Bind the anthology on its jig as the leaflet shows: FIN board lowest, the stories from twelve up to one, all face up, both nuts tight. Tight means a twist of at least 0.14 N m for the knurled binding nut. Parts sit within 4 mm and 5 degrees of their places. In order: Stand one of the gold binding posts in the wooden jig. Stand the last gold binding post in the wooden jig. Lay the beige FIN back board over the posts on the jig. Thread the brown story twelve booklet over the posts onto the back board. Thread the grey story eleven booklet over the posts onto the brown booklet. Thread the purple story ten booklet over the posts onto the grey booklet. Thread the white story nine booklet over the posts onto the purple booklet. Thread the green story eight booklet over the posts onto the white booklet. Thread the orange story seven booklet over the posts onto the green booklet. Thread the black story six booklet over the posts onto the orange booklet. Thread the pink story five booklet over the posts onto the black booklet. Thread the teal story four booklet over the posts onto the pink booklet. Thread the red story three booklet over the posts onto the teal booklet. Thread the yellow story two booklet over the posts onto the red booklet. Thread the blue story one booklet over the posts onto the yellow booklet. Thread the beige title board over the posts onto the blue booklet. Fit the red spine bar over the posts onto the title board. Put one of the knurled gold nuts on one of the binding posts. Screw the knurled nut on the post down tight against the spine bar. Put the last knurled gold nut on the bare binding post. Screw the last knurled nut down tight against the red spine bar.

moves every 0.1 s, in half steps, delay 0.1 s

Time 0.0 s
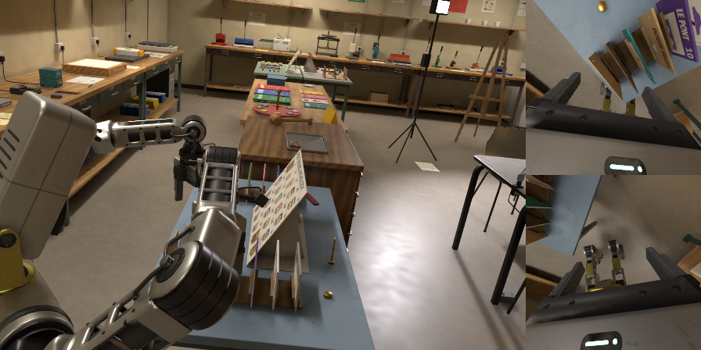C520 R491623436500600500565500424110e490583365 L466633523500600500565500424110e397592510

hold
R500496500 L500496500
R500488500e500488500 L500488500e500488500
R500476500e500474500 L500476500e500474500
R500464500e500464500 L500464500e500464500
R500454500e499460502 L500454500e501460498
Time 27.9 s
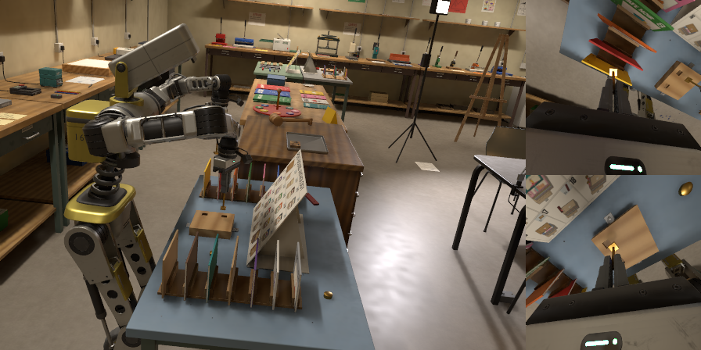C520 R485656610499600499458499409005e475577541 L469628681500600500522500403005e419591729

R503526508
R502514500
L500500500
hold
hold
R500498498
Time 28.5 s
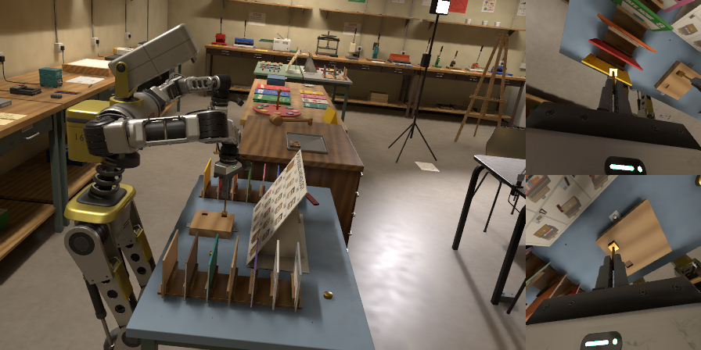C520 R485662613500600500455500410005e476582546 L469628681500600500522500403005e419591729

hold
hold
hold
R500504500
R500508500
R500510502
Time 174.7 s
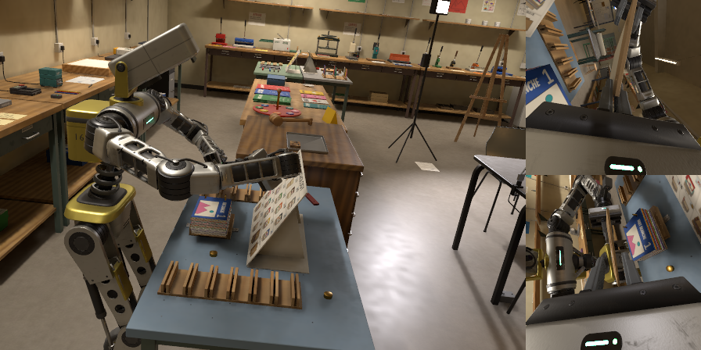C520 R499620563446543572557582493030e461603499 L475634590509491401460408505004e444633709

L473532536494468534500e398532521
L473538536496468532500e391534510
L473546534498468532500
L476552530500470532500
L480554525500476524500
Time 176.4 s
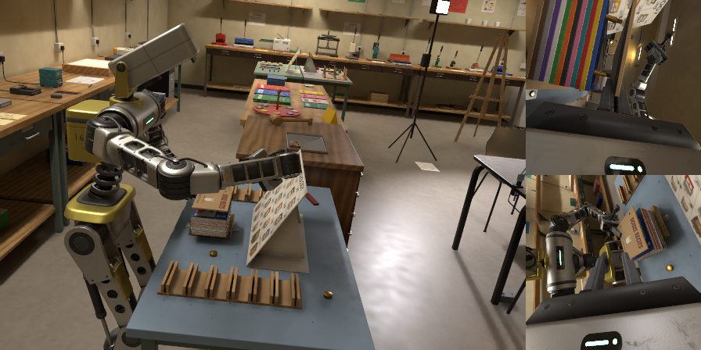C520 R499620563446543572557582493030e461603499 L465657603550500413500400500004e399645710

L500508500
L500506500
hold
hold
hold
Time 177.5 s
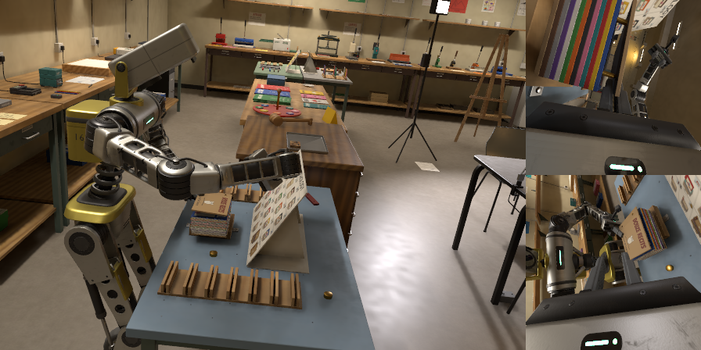C520 R499620563446543572557582493030e461603499 L465659603550504413508400499004e400645711

L502498500499500512500
L502498500500500506500
hold
L500500500
L500500500500500500500
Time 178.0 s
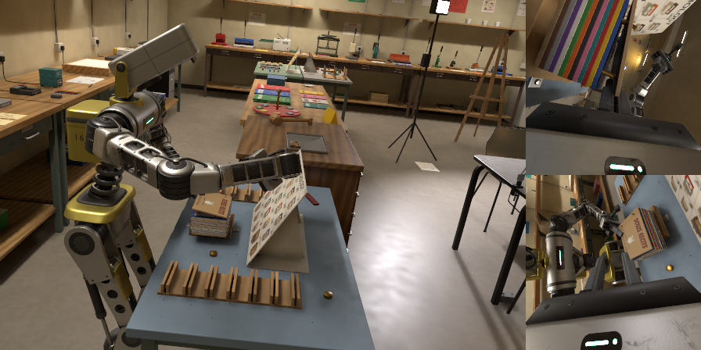C520 R499620563446543572557582493030e461603499 L465659603549509413517401499004e402644712

hold
L500500500500500500510
L500500500500500500509
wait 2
R496500500498498498500 L498500498
R484504495491492487500 L493500491
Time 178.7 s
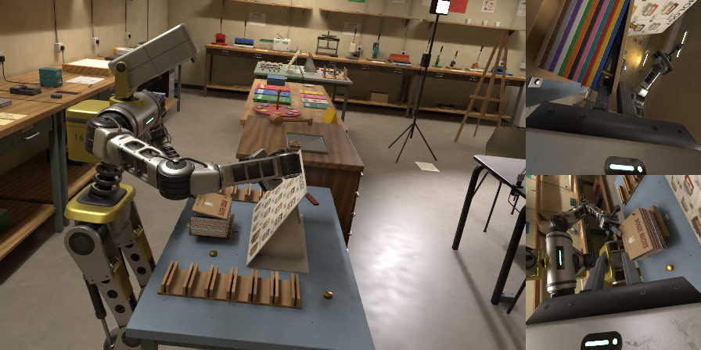C520 R499620563446543572557582493030e461603499 L465659603549509413517402499014e402644712

R469510488484482475500 L485500483
R443516478471470456500 L474498470
R426522469460460439500 L469496462
R420522464457454431500 L474486472500502500500
R424520464457452433500 L487474491500504498500
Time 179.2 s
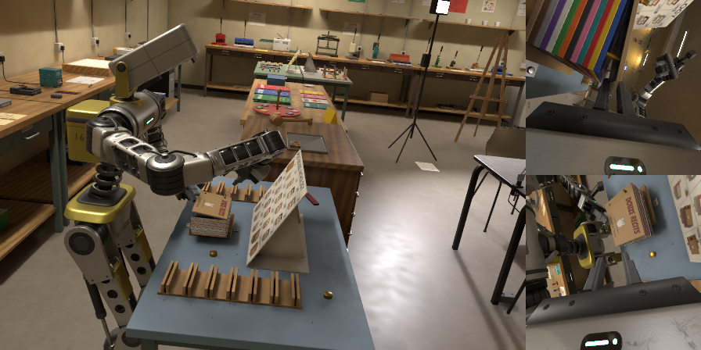C520 R487623559453574548582557494030e455597492 L460658597549509413517401499014e398648707

R438514471462460443500 L501458514503514490500
R452510476471468454500 L512444529503524482500
R459508481475472462500 L518440533503528480500
R471504486482482475500 L516452527503526480500
R486502493491492487500 L516470523503524482500
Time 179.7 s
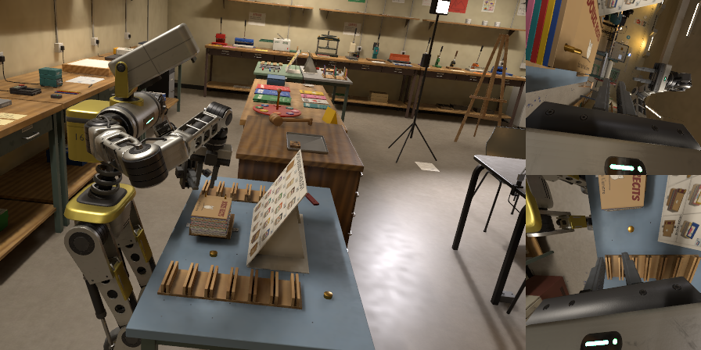C520 R471627551490599507598509516030e446591484 L461646601536507407506400495013e414636718

R494502498496496496500 L519482519503522482500
R494500498496496498500 L519482519503522482500
R494500498496496496500 L515482519503522482500
R494500498498496496500 L515482521503522482500
R494500498498496496500 L516480521503524482500
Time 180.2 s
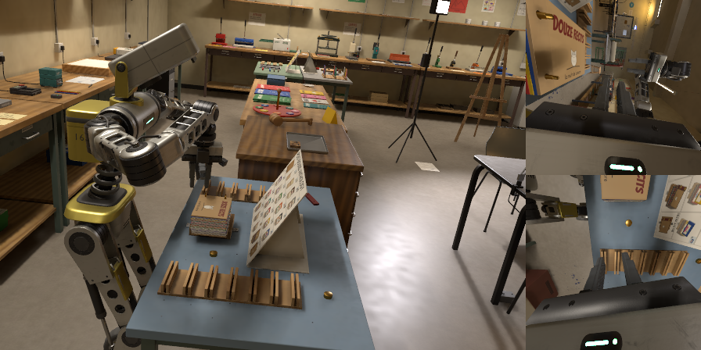C520 R468628550498600501598502521030e445590483 L465640607516506401487401492013e430615724

L526470534506538472500
L537460549509552461500
L542460559512562451500
L544462563516568445500
L540474561526566440500
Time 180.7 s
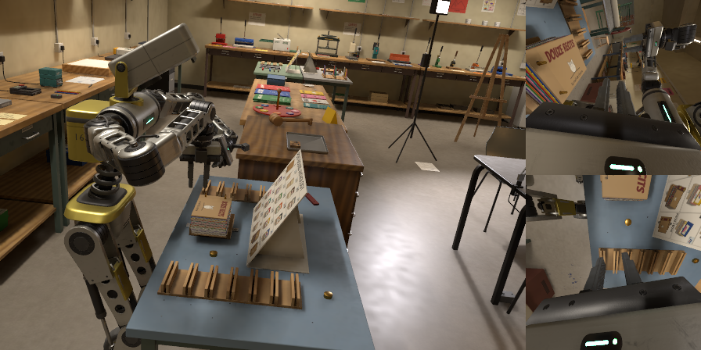C520 R468628549500600500597500523030e444589483 L473631618478514403455411498013e438605723

L532498550539560437500
L527516542545554433500
L525524540547548431500
L521524540549548429500
L513516539549550431500
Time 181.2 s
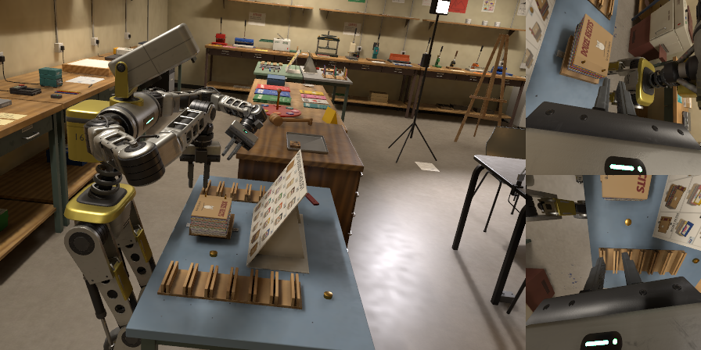C520 R468628549500600500597500523030e444589483 L482631633456567439413451508013e453596715

L491500537547554435500
L459480537545558439500
L444470532540552449500
L452474521529538464500
L471484512518524479500
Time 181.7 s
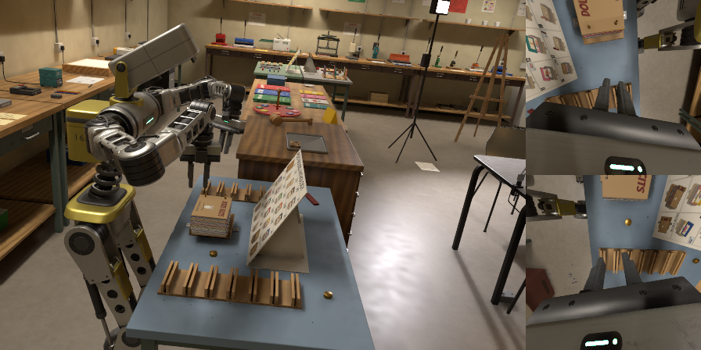C520 R468628549500600500597500523030e444589483 L476630643491599491410496543013e454586714

L488494505
hold
hold
L500500498500500500500
B500500495
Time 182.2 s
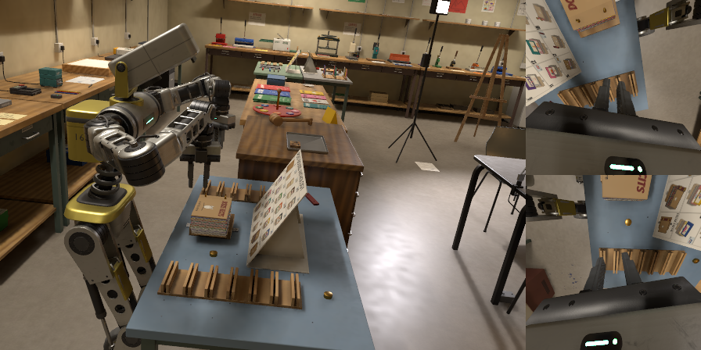C520 R468628549499600500597500523030e444589483 L473628645500600500415500553013e453583713

B501500485
B501500473
B501500462
B502500452
L500500498500502500500 B503500443
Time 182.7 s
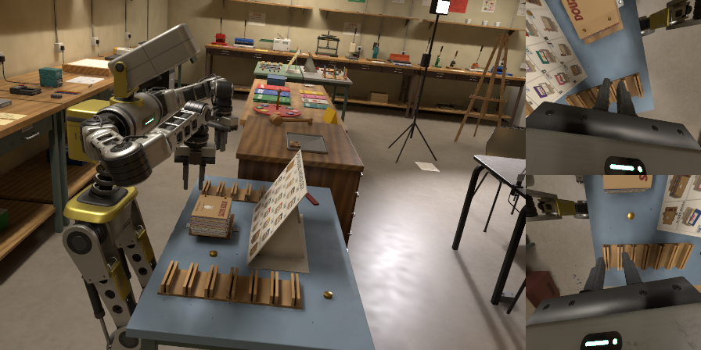C520 R464628544500600500599500515030e435589479 L476628638500600500419501559013e462583708

R500502498 B503500436
B503500431
B503500427
B503499424
B503499424
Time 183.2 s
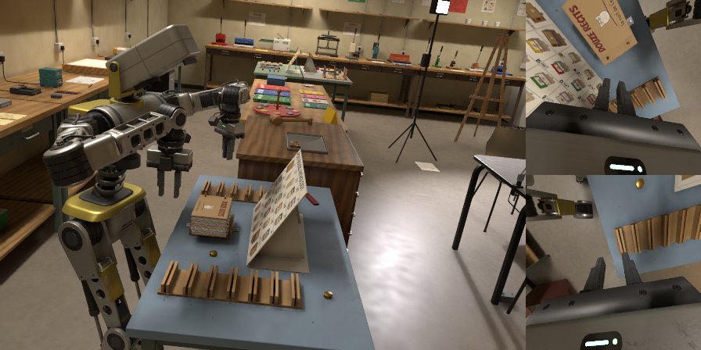C520 R449628527500600500600500490030e405590472 L484628616500600500437500578013e489583687

B503500426
B503500429
B502500433
B502500440
B502500448
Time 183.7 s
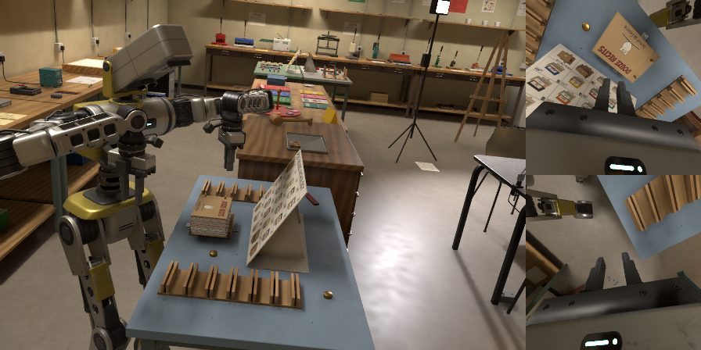C520 R428628514500600501593500463030e370590474 L487628589500600500461500592013e510583657

B502500458
B501500468
B501500479
R501500502 L500500503 B501500491
L501500502500498500500
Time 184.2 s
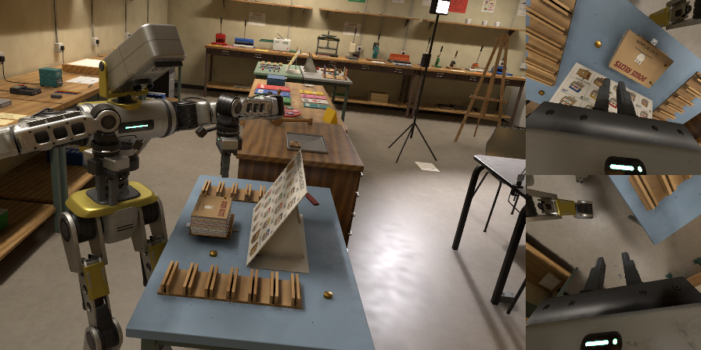C520 R415628510500600501586500449030e352590478 L484628575500600500475500597013e518583638

L501500502
hold
hold
hold
L507502518494496508535
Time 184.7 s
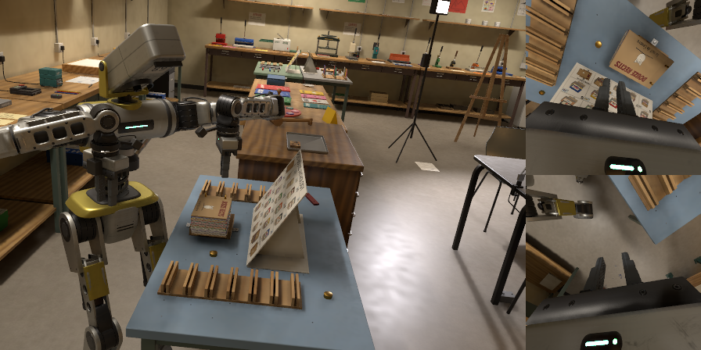C520 R415628510500600501586500449030e353590478 L485628575500600500475500597013e518583638

L515504540487490516500
L522506562479484525500
L528506575473482530500
L533506584470480533500
L536506587470478535500
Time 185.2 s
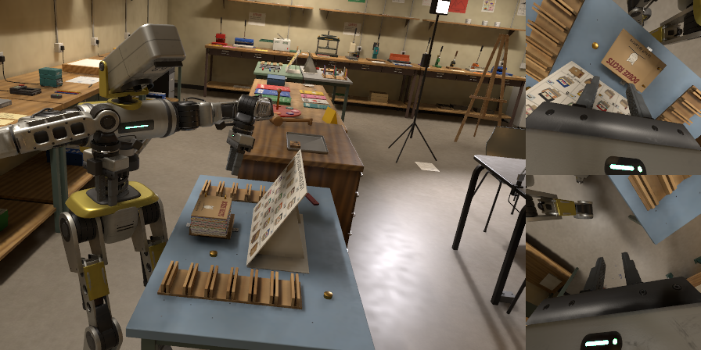C520 R416628510500600501586500449030e353590478 L490629590481596480462511592048e510591666

L537504589468476537500e371532617
L542504598466474541500e372532590
L548502605462474545500e386530563
L550502611460472546500e410526538
L552502613462472545500e440520521
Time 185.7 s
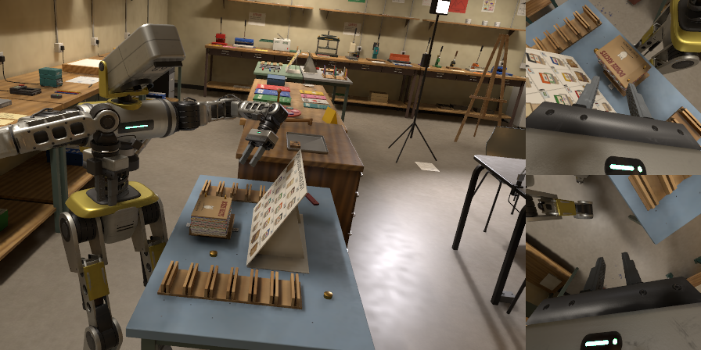C520 R415628510500600501586500449030e353590478 L502630617457570443435519573048e476601696

L553502614462474545500e471516509
L556504612466472544500e497514500
L567518603484468534500e516502494
L578538591509466524500e535494489
L591562575540464511500e541482487
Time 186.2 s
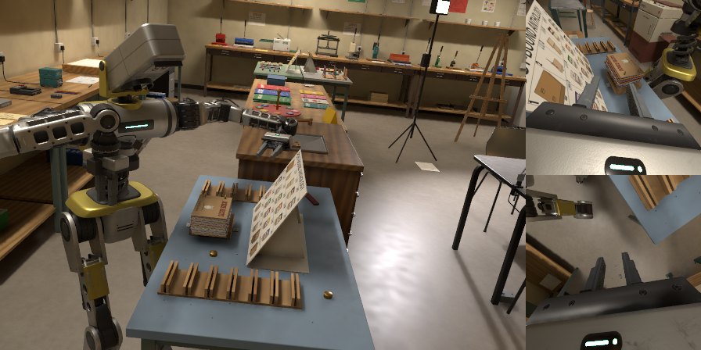C520 R415628510500600501586500449030e353589478 L519633648460535415411508545048e469605698

L602582567564464502500e546472483
L606588566574462499500e553470480
L607588567576462497500e554472474
L607588570577462496500e557478469
L607586573578460498500e567488458
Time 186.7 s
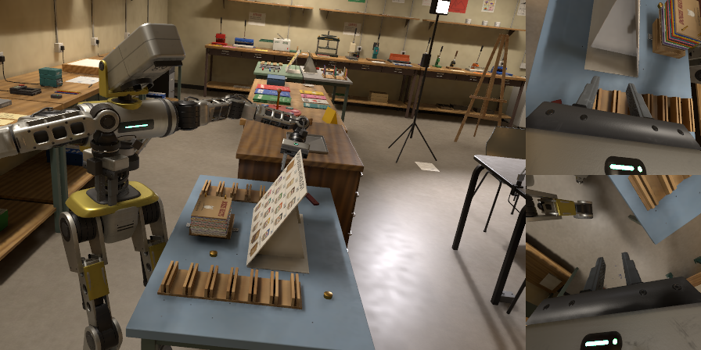C520 R415628510500600500586500449030e353589478 L546655668487579440401490509048e481598693

L604582572576460497500
L598576569573464497500
L577558553559472496500
L554538534539480497500
L528520516522490498500
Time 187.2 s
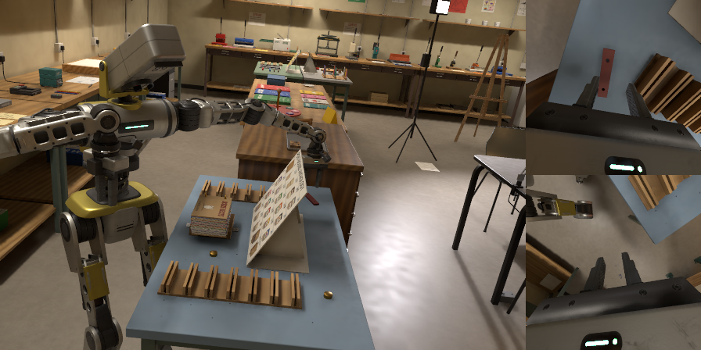C520 R416628510500600501586500449030e353590478 L569674686499600493404497472048e501597678

L511508501
hold
hold
hold
hold
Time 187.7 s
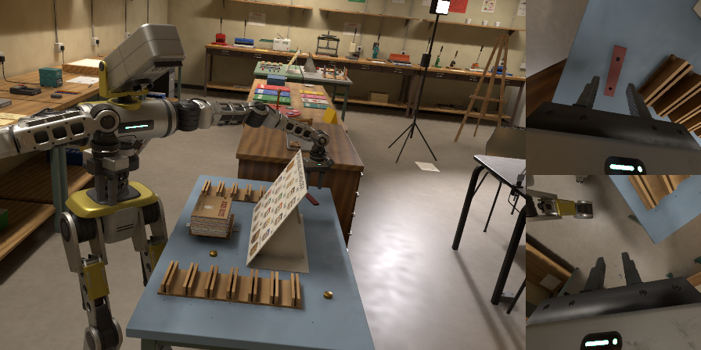C520 R415628510500600501586500449030e353590478 L572675687500600500405500469048e504599674

hold
L500510500
L500524500
L500540500
L500550497
L500542500
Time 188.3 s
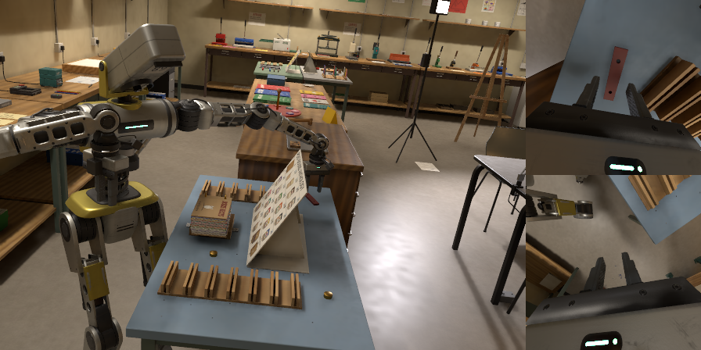C520 R415628510500600501586500449030e353590478 L572680687500600500405500469048e506600671

L498528501
L500514500
hold
L500500500
hold
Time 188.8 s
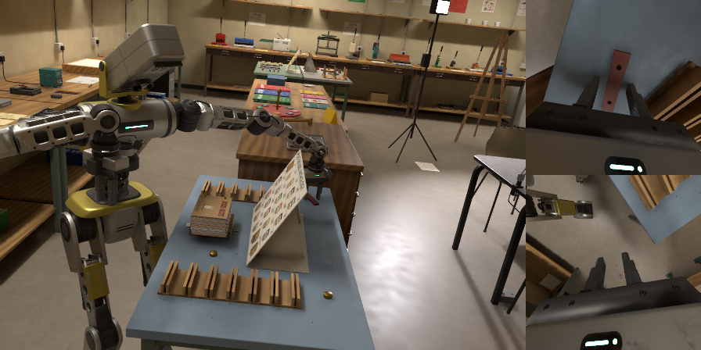C520 R415628510500600501586500449030e353590478 L572687687500600500405500469048e508604667

hold
hold
L500500500500500500460
L500500500500500500460
L501500502500500500463
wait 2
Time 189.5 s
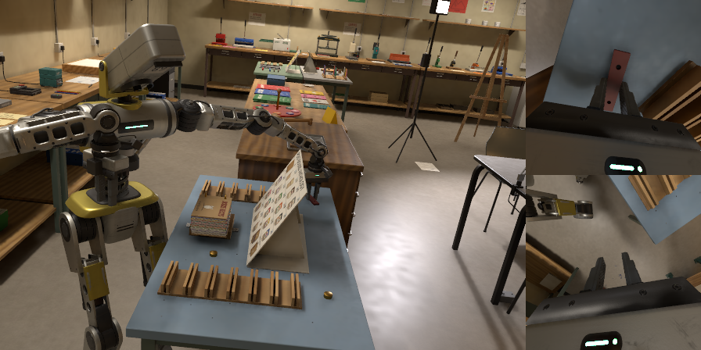C520 R415628510500600501586500449030e353590478 L572687687500600500405500469023e508604667

hold
L499490498
L500474500
L491452495498506501500
L470432483493520501500
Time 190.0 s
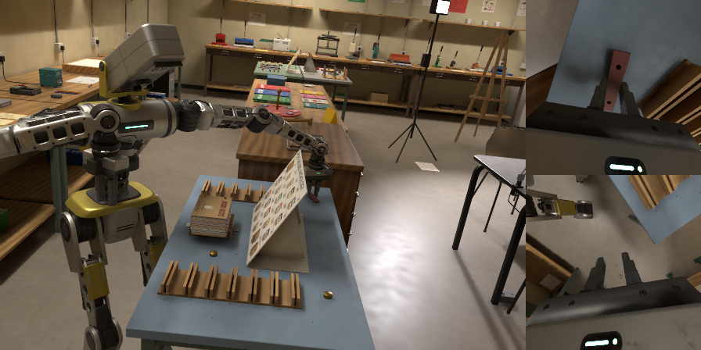C520 R415628510500600501586500449030e353590478 L572683687500600500405500470023e507603669

L446430469484540500500
L421442454479560499500
L403454442474572500500e411494571
L391456437470582501500e412500557
L381454435467588504500e420504545
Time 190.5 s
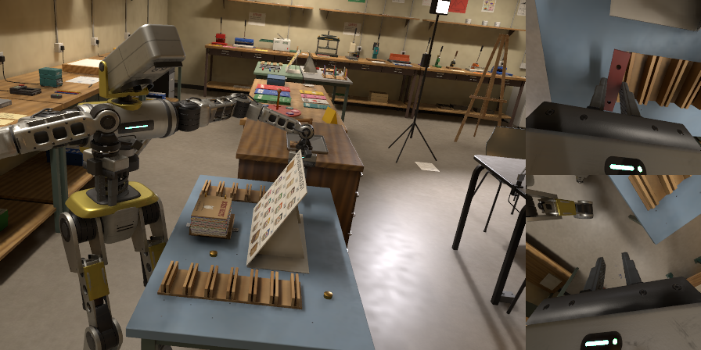C520 R415628510500600501586501449030e353590478 L552667676496599484402500520023e487596690

L376454434467590504500e426502535
L374454433467590504500e438506525
L376454434467590504500e446508519
L375454437467590504500e455506514
L375454437467590504500e462504511
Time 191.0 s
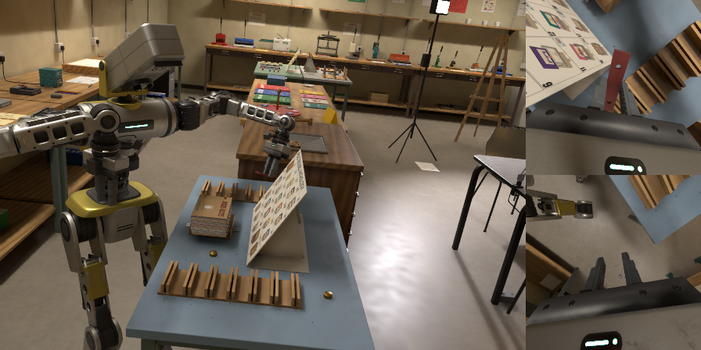C520 R415628510500600501586500449030e353589478 L519654658473591468450515585023e467597699

L382456432468586503500e478504505
L406464417477574498500e506504498
L434474401486560493500e536508491
L460484383494548487500e576500479
L477492369498540481500e609494459
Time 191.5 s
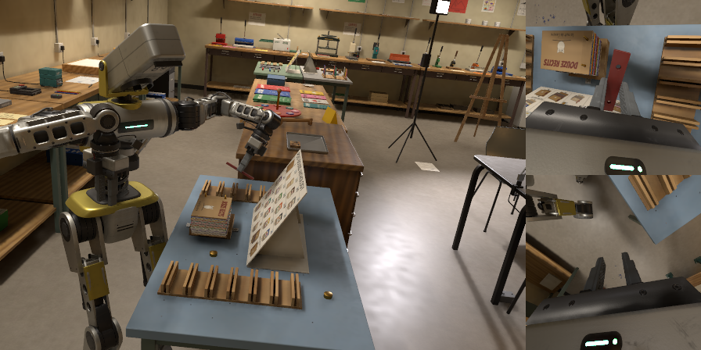C520 R415628510500600500586500449030e353589478 L494645635457587477516533593023e465599700

L482496365499536480500e628492438
L485494365501534479500e639482411
L482494365502534480500
L483492363501534479500
L483494363501534479500
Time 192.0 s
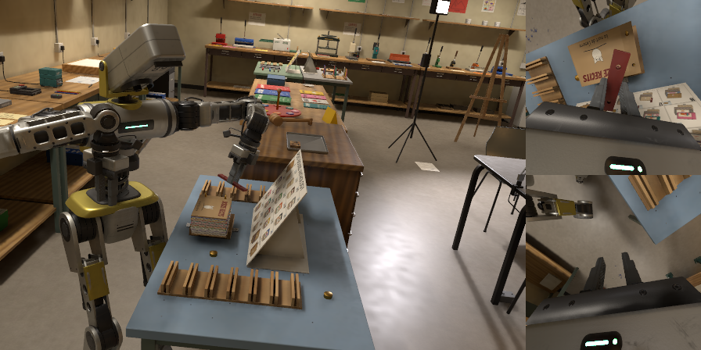C520 R415628510500600500586500449030e353590478 L490643599471595491552524582023e500596679

L482494362499534480500
L482494362501534479500e557472321
L482496362501534479500e530472320
L483494363502534480500e507474329
L483496376500532482500
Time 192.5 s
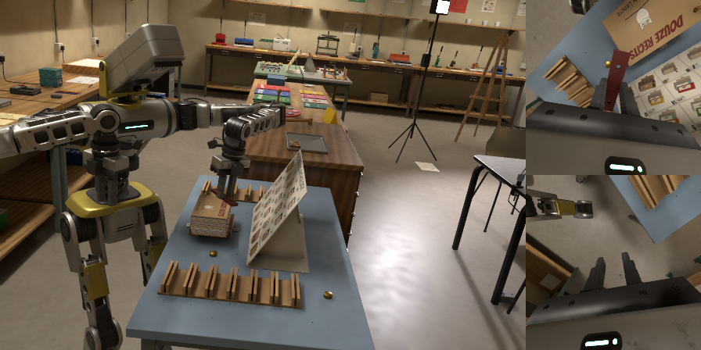C520 R415628510500600500586500449030e353590478 L486641561490600499579508560023e520589633

L486498408501524486500
L491500442501514492500
L496500473
L496502493500502500500
hold
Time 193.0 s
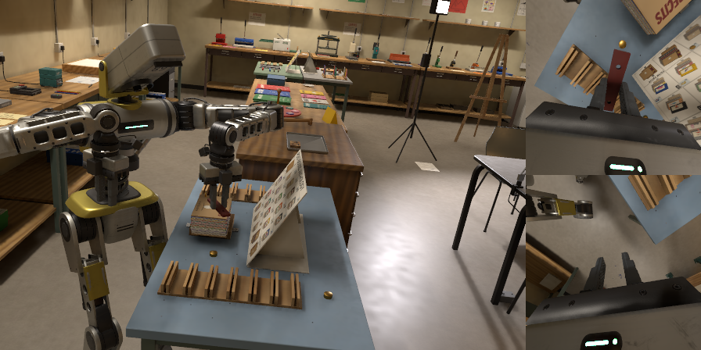C520 R415628510500600500586500449030e353590478 L484640544500600500588500548023e517585608

hold
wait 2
B500500503
B500500508
B500500515
B500500522
